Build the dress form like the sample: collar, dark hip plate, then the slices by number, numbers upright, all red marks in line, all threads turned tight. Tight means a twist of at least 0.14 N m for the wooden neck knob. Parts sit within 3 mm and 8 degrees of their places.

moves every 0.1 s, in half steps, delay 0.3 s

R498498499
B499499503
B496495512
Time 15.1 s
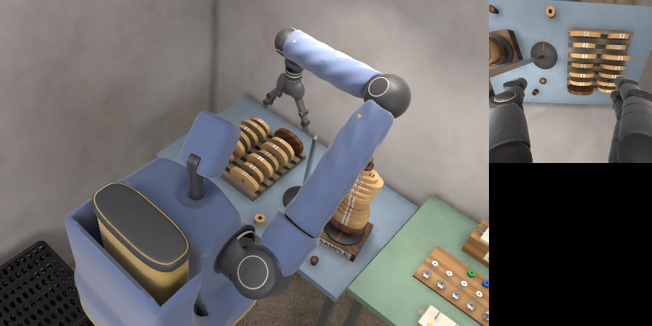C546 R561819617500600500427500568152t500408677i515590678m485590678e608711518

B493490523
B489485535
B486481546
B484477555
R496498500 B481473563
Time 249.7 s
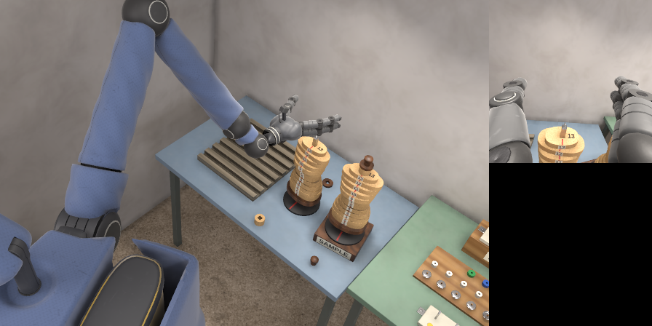C546 R578784584573501568567488427152t500408677i515591678m485590679e451681548

R499454497e503464503
R499454497e503464503
R499456497e505464504
R499456497e505464504
R501458498e507464503
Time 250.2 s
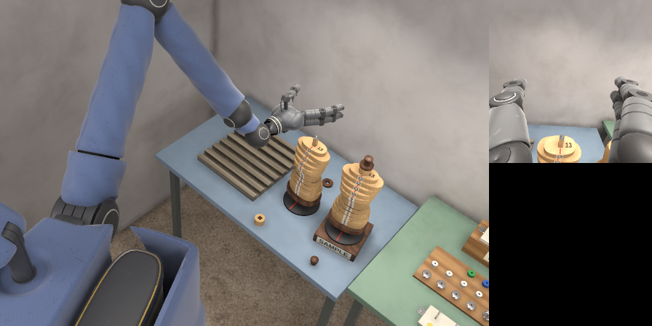C546 R578773584573501568568488427152t500408677i515591678m485590679e452669548

R499458497e507466503
R499458497e505466504
R499456497e505466504
R499458497e507464503
R499462497e514466501
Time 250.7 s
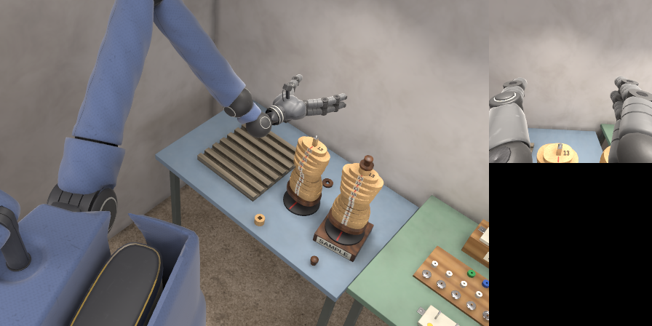C546 R578762584573501568568488427152t500408677i515591678m485590679e452658547

R499470497e522468500
R501478498e516480502
R501488498e509494504
hold
hold
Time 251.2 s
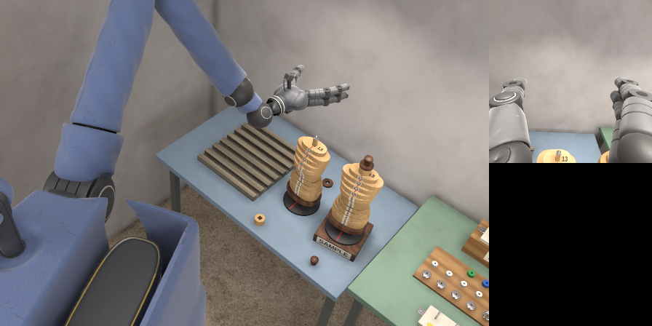C546 R578753584573501568568488427152t500408677i515591678m485590679e453648547

hold
hold
hold
B499498498
B495491493
B490483486
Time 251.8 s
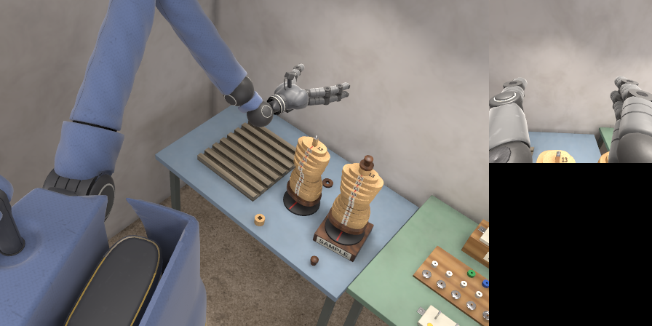C546 R578753584573501568568488427152t500408677i515591678m485590679e454646547

B486475480
B483469475
B481466472
B480465471
B480466472
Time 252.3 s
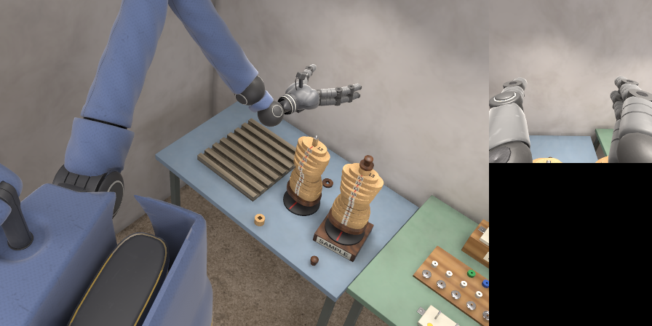C546 R591752583576501565565488425152t500408677i515591678m485590679e466647551

B483470475
B486476480
B490483486
B495491493
hold
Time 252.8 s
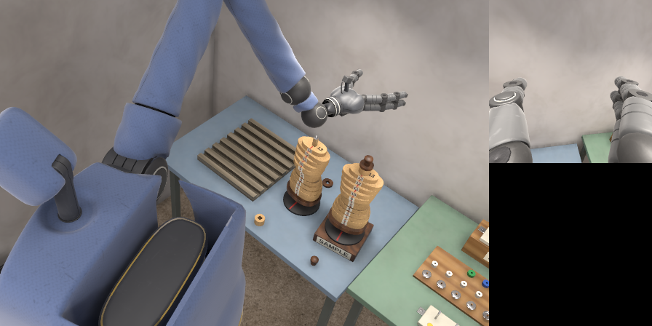C546 R626753580582501557557488419152t500408677i515591678m485590679e497646560

hold
hold
hold
hold
hold
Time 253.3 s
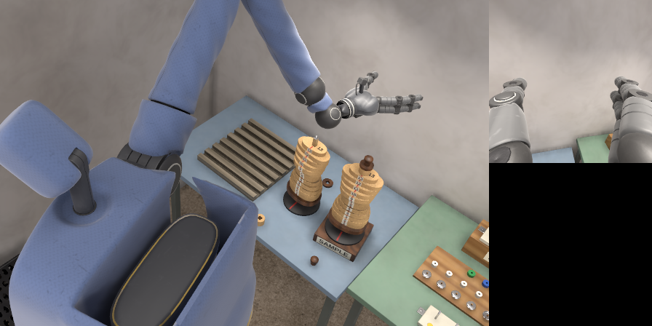C546 R634752577583501555555488417152t500408677i515591678m485590679e506646561

hold
hold
hold
hold
R493516506494504510500t500507500i500493500m500494500
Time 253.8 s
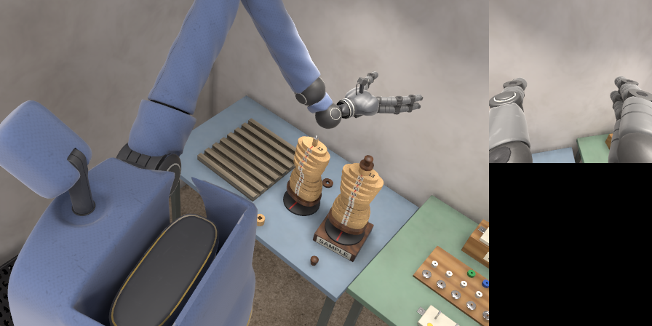C546 R635753578583501555555488417152t500408677i515591678m485590679e506646562

R488538515488506521500t500512500i500488500m500488500
R477552521483508528500t500511500i500489500e449506525
R472558521481510531500t500509499i500489499m500491499e464488503
R467558519481512533500t500507499i500489499m500490499
R459562516479512533500t500506500i500489500m500490500
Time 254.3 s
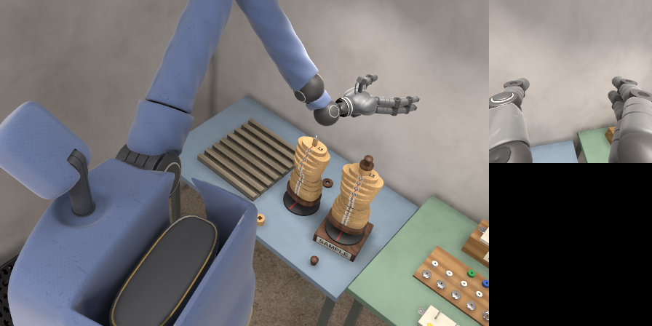C546 R634757579584509553554488416145t500415677i515583679m485583679e500648566

R450562519477510532500t500506500i500488500m500489500
R441566518475510531500t500507500i500487500m500488500
R430566514473510530500t500508500i500488500m500489500
R423566511474510528500t500508500i500488500m500489500
R415566508475510527500t500508500i500488497m500488500
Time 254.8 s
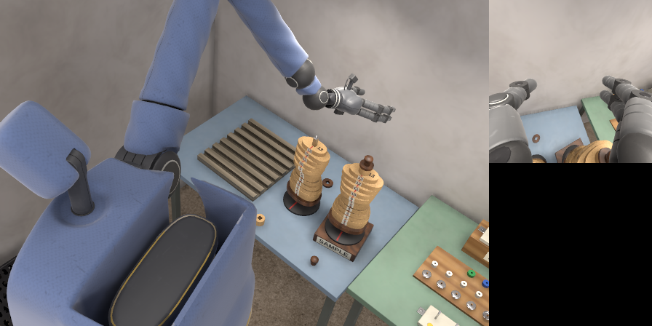C546 R624775585582541540548487413116t500427677i515565678m485567678e491643565

R414564507473508524500t500509500i500488493m500488497
R411564504474506522500t500509500i500487487m500488492
R410564499476506518500t500510500i500494493m500487485
R410564495478504519500t500510499i500496493m500495493
R410564493478502517500t500512492i500497494m500497493
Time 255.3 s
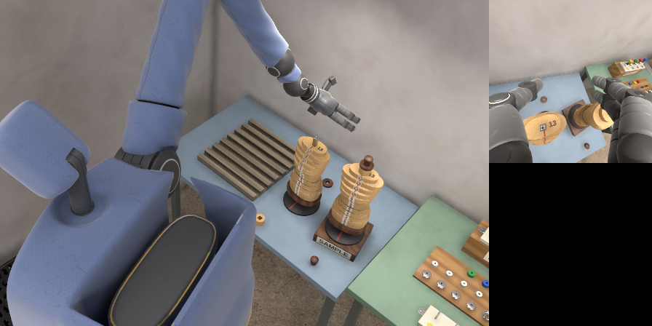C546 R603794588571567520545478414084t500440677i515545675m485548678e483641565

R412564489478500517500t500512487m500498495
R413564487481498516500t500510488i500501500m500501500
R415566486483496517500t500507498i500497498m500497497
R417570483483494517500t500496504i500500499m500499498
R421574478483492517500t500499499
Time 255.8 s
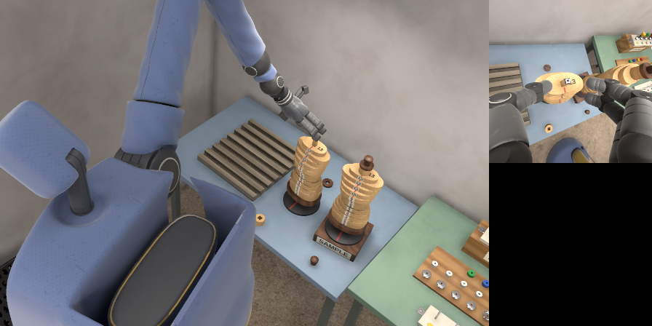C546 R579812586560580502547467418054t500458669i515535662m485536663e479644568

R424574475485492518500t500502495i500500499
R429578472486490518500t500506496i500496499m500496499
R434582470488486519500t500501496i500501501m500501500
R442588467491484522500i500502501m500501500
R452592464493482523500
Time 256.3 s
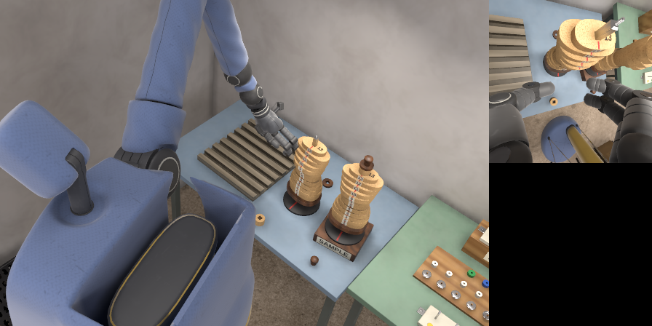C546 R556832582548587492557462427049t500463664i515534661m485535661e481651573

R466596461495482524500t500499499i500501500
R475600458499480525500
R486602458502478529500
R498602456504476529500
R513600456505476530500
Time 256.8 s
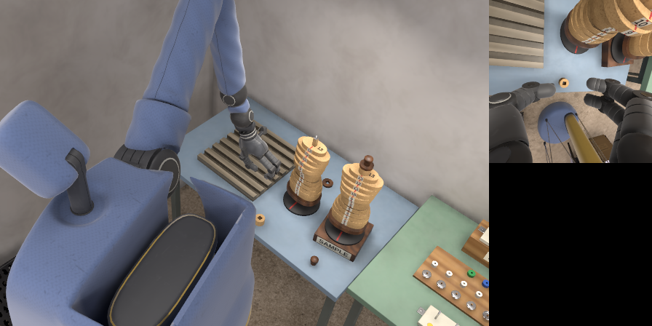C546 R541856573533594490573468440048t500464660i515535661m485534661e493666580

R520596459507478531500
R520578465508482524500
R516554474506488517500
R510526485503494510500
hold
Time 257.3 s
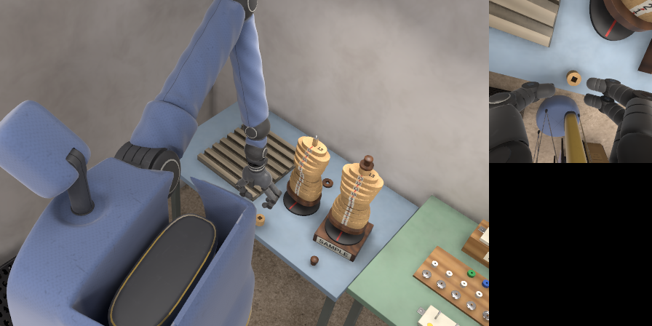C546 R540884563508600497590491456049t500464659i515535661m485535661e509692586

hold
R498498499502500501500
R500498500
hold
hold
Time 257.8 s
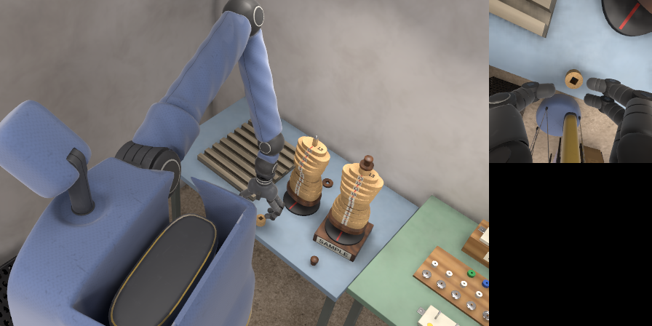C546 R542892560500600500592500461049t500464659i515535661m485535661e513702587

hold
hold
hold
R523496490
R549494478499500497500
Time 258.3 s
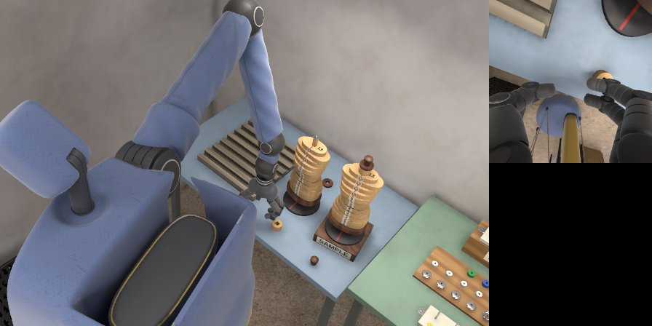C546 R542892560500600500592500461049t500464659i515535661m485535661e513703587

R578492470
R593492465
R583500470501500503500
R560506478
R530506488
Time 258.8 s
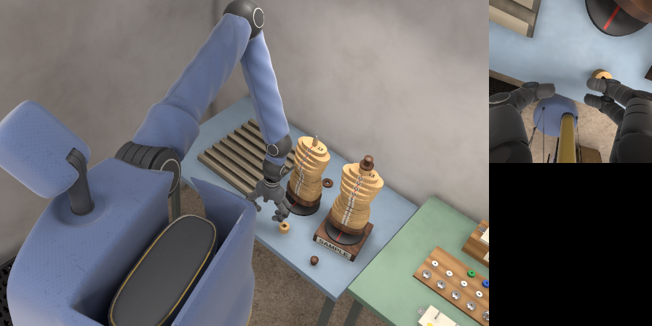C546 R552891556501600500592499461049t500464659i515535661m485535661e514705588

hold
hold
R498496499
R501500498
R503516497
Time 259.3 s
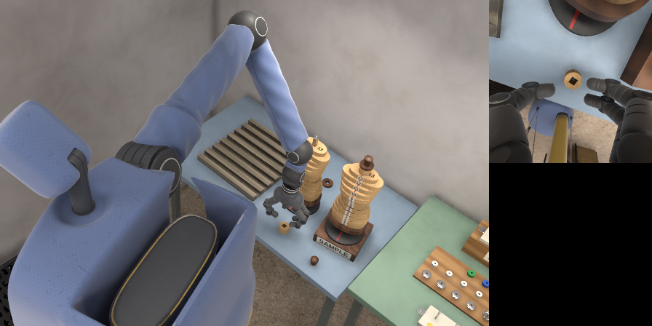C546 R565892552500600500592500461049t500464659i515535661m485535661e517714588

R504532495
R504544495
R502546494
R501542496
R501534498
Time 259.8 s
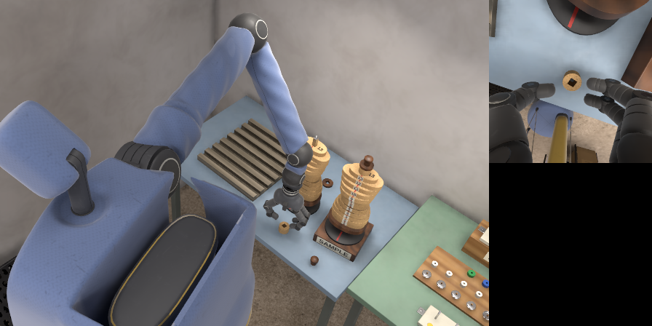C546 R566896552500600500592500461049t500464659i515535661m485535661e518717588

R498518499
R498504499
hold
hold
R498496499500502500500t500508499i500492499m500492499
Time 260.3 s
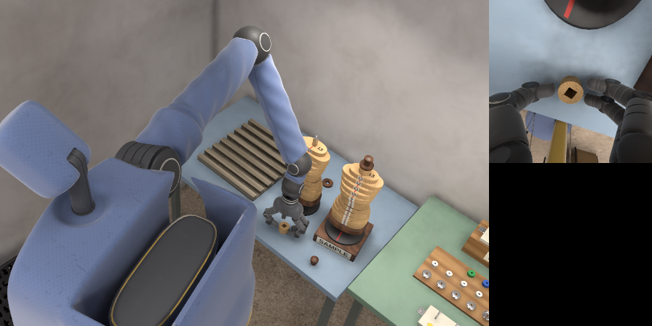C546 R566906551500600500592500461049t500464659i515535661m485535661e521726587

Rt500512499i500488499m500488499
Rm500488499
R501498498500498500500t500504500m500495500
Rt500499499i500499499m500500499
Rt500502498i500498498m500498498
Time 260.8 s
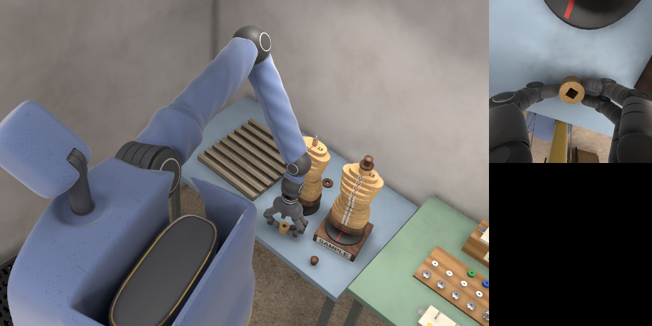C546 R566906551500600500592500460033t500472659i515527660m485527660e521726587

Rt500505497i500496498m500496498
hold
Rt500506498i500494499m500495499
R498494499i500494498
R498480499
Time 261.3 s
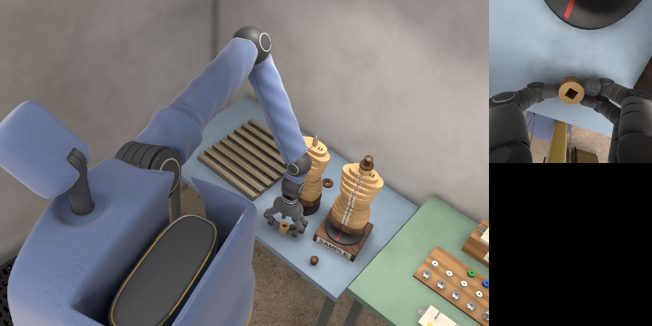C546 R566906551500600500592500461031t500472658i515526660m485525660e521726587

R499460497m500495498
R501434496503500499500
R503414497504500500500
R510398497511498498500
R516392498515498499500
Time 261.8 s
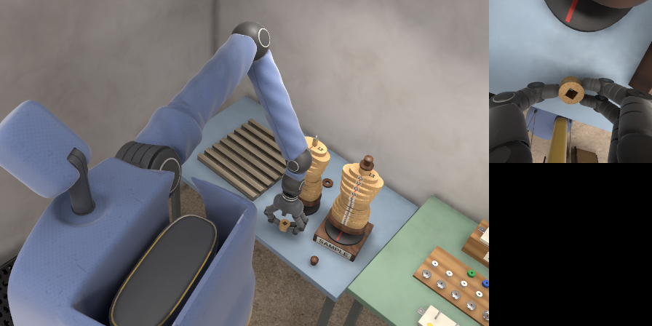C546 R566901551500600500592500461031t500472658i515526660m485525660e520723588

R517388500514500501500
R515388506512500502500
R511388511509500504500
R511388515
R514388520501498503500e469432490
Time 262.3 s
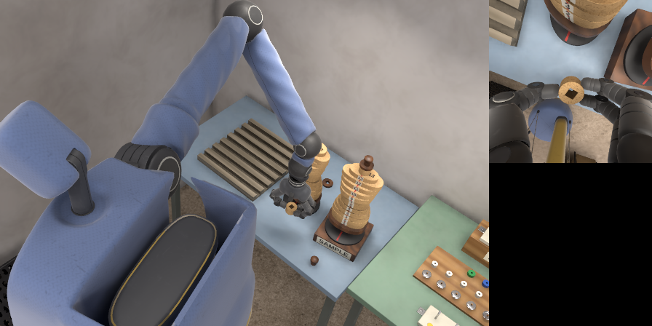C546 R569873552501599511592503462031t500472658i515526660m485525660e514706588

R514390525499498504500
R516392530499498504500
R520394538497498503500
R521396545493496502500
R522400549493496502500
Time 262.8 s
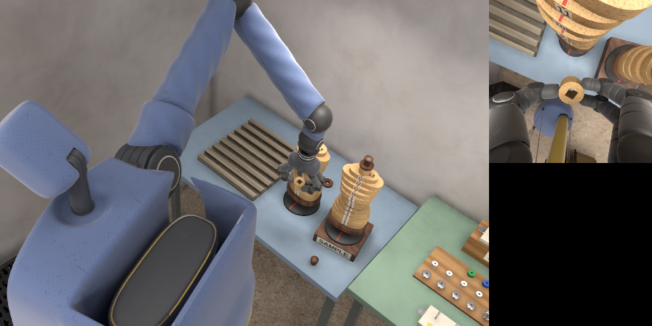C546 R573844558499599513593506463031t500472658i515526660m485525660e504688587

R524404554491494501500
R527408558492494499500
R529412563491494496500
R528420565491492496500
R524436554493492497500e487494499
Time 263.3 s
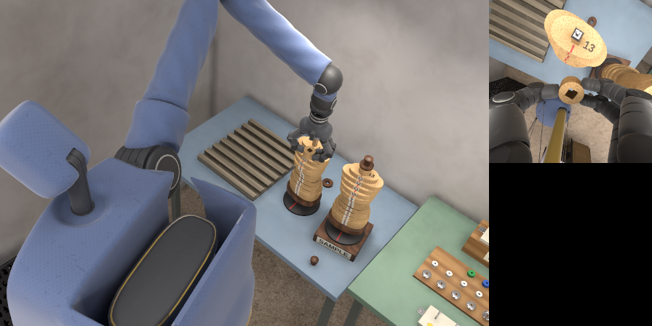C546 R579818571498600507594504466031t500472658i515526660m485525660e492672583

R520454538496496499500e499502502
R512476520498498499500
hold
hold
hold
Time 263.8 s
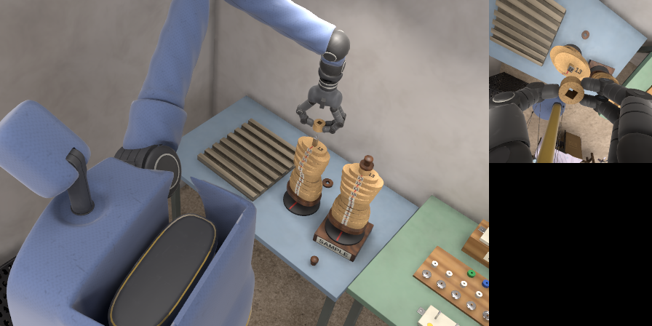C546 R585801585500600500596500471031t500472658i515526660m485525660e485666582

hold
hold
R501516503500502500500
R502534507
R502546511500504500500
R502548511
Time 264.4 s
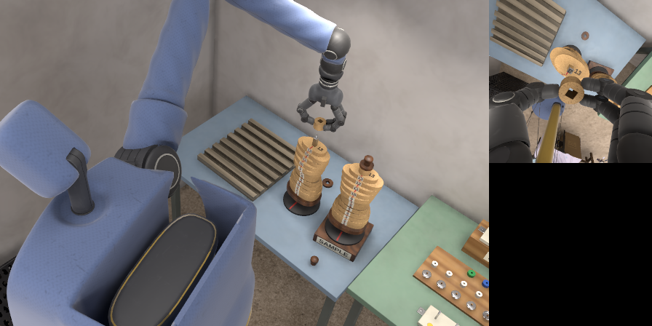C546 R586801585500600500596500472031t500472658i515526660m485525660e485666582

R500544506
R500536500
R499526497
R499518497
R499514497
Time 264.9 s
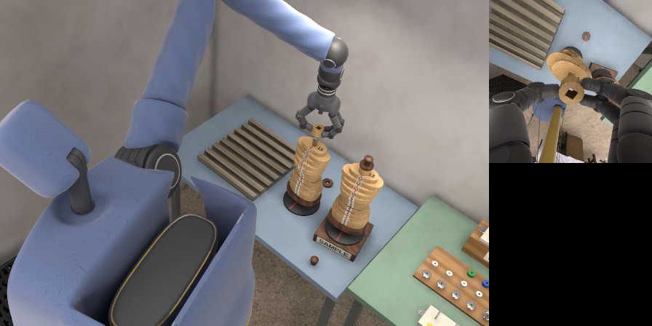C546 R586813588500600499595500469031t500472658i515526660m485525660e489671584

R499512497
hold
hold
R499498497
hold
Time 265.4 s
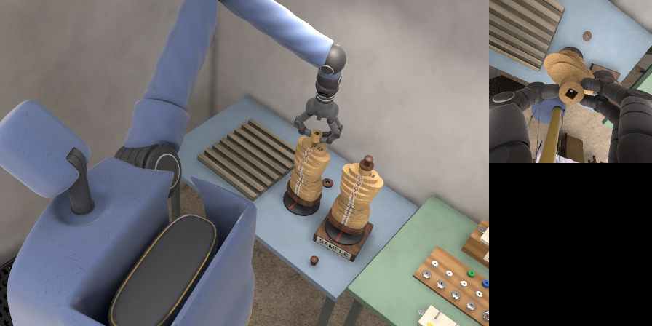C546 R586819588500600500595500469031t500472658i515526660m485525660e491674585

R501500496
R501512496
R499524497
R499530497
R501528498
R501516498
